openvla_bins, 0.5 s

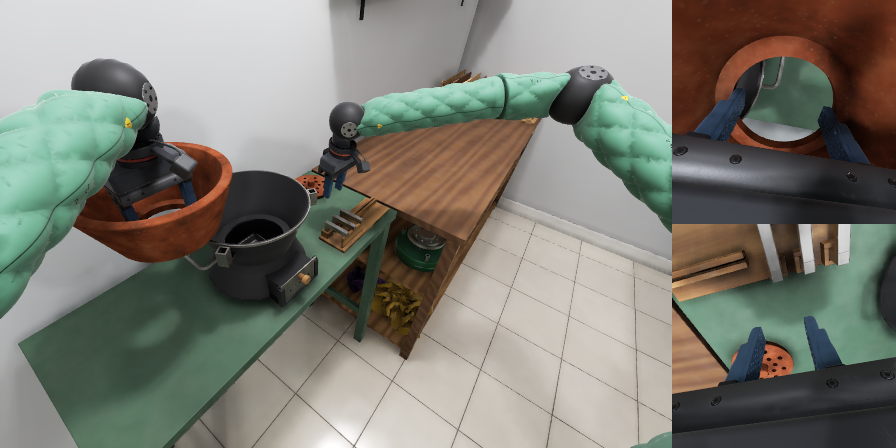R -9 -98 852, -17 68 71, -61 49 -62, 44. L -291 -5 521, -5 75 65, -60 50 -62, 80. Base. Camera 595, 6 -75 -66

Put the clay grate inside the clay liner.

92 76 197 114 140 113 101 186 93 179 128 128 128 221 128 128 128
